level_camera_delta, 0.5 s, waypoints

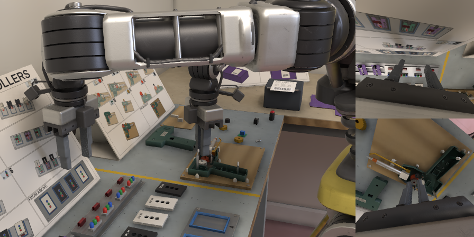R 58 450 956, 0 100 0, 40 0 -92, 15. L -212 395 802, 0 100 0, 49 0 87, 52. Base. Camera 495, 0 36 93, 100 1 0

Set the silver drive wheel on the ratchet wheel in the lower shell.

R500509500500499499495 L500500500500500501500 B499500500
